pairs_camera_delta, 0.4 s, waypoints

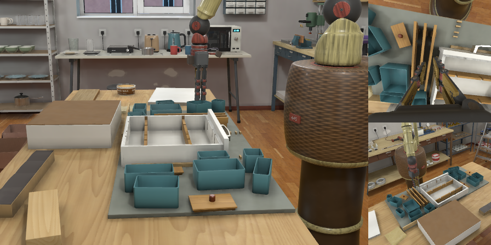R 61 -114 1752, 0 97 25, 26 25 -93, 22. Base. Camera 509, 0 -96 -27

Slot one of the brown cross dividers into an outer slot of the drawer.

position x=+25 y=+10 z=+37 rotation rx=+0.6 ry=+9.6 rz=+2.6 | base forward=+0 left=+0 turn_left=+0.0
